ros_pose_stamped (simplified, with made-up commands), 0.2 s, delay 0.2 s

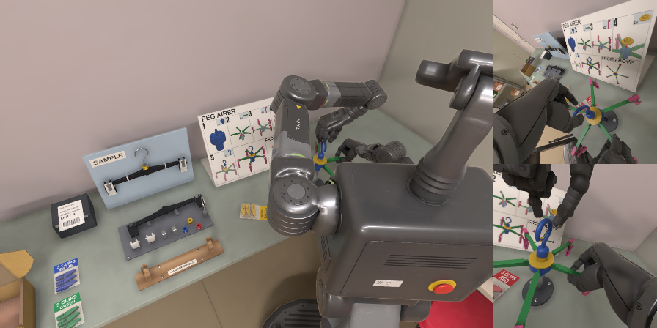R 508 -30 940, 17 42 -89, 95 19 26, 0, tips 17 38 124, 18 54 125, 7 45 63, -10 43 56, -22 42 51. L 492 44 1046, 0 0 -100, -1 -100 0, 12, tips 15 -28 124, 15 -65 125, 7 -44 75, -10 -40 66, -21 -39 60. Base. Camera -364 306 1709, 73 2 -68, 4 -100 1
right_pose: {position: {x: 0.5076, y: -0.0301, z: 0.9399}, orientation: {x: -0.596, y: -0.770, z: -0.221, w: 0.064}}
right_gripper: {position: 0.0000}
right_thumb: {thumb_x: 0.0167, thumb_y: 0.0384, thumb_z: 0.1236}
right_index: {index_x: 0.0175, index_y: 0.0538, index_z: 0.1252}
right_middle: {middle_x: 0.0066, middle_y: 0.0452, middle_z: 0.0628}
right_ring: {ring_x: -0.0100, ring_y: 0.0432, ring_z: 0.0557}
right_little: {little_x: -0.0218, little_y: 0.0416, little_z: 0.0513}
left_pose: {position: {x: 0.4922, y: 0.0438, z: 1.0456}, orientation: {x: -1.000, y: 0.004, z: -0.002, w: 0.001}}
left_gripper: {position: 0.0115}
left_thumb: {thumb_x: 0.0153, thumb_y: -0.0277, thumb_z: 0.1240}
left_index: {index_x: 0.0150, index_y: -0.0650, index_z: 0.1252}
left_middle: {middle_x: 0.0065, middle_y: -0.0435, middle_z: 0.0747}
left_ring: {ring_x: -0.0098, ring_y: -0.0399, ring_z: 0.0662}
left_little: {little_x: -0.0209, little_y: -0.0392, little_z: 0.0596}
base: {forward: 0.0000, left: 0.0000, turn_left: 0.000}

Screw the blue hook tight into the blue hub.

right_pose: {position: {x: 0.5077, y: -0.0303, z: 0.9405}, orientation: {x: -0.595, y: -0.770, z: -0.222, w: 0.063}}
right_gripper: {position: 0.0004}
right_thumb: {thumb_x: 0.0163, thumb_y: 0.0495, thumb_z: 0.1198}
right_index: {index_x: 0.0192, index_y: 0.0407, index_z: 0.1194}
right_middle: {middle_x: 0.0066, middle_y: 0.0447, middle_z: 0.0631}
right_ring: {ring_x: -0.0103, ring_y: 0.0427, ring_z: 0.0558}
right_little: {little_x: -0.0212, little_y: 0.0408, little_z: 0.0514}
left_pose: {position: {x: 0.4923, y: 0.0438, z: 1.0257}, orientation: {x: -0.980, y: 0.199, z: -0.001, w: 0.001}}
left_gripper: {position: 0.0116}
left_thumb: {thumb_x: 0.0152, thumb_y: -0.0279, thumb_z: 0.1240}
left_index: {index_x: 0.0148, index_y: -0.0655, index_z: 0.1253}
left_middle: {middle_x: 0.0056, middle_y: -0.0436, middle_z: 0.0742}
left_ring: {ring_x: -0.0101, ring_y: -0.0400, ring_z: 0.0662}
left_little: {little_x: -0.0214, little_y: -0.0393, little_z: 0.0596}
base: {forward: 0.0000, left: -0.0001, turn_left: 0.000}
